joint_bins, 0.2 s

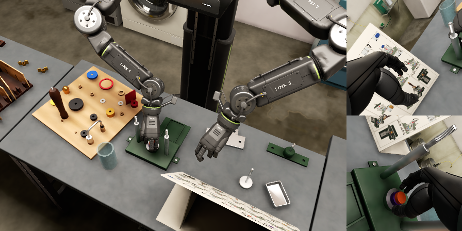R joints 62 15 -107 88 18 -55 73, 487 38 53, 9 -10 -99, 87 50 3, 35, tips 13 15 105, 20 63 106, 6 63 106, -9 34 54, -19 33 48. L joints 93 62 -124 113 42 -34 59, 497 240 173, 0 0 -100, -94 35 0, 50, tips 13 -8 105, 20 -70 106, 5 -71 105, -9 -34 56, -18 -33 50. Torso joints 805. Base. Camera 964 340 985, -53 -25 -81, -45 89 2

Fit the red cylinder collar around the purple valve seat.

133 132 130 139 132 121 126 112 128 128 128 128 128 128 128 128 128 128 128 129 128 128 128 128 128 128 128 128 128 128 158 128 128 128 128 128 128 128 128 128 128 128 128 128 128 128 128 128 128 128
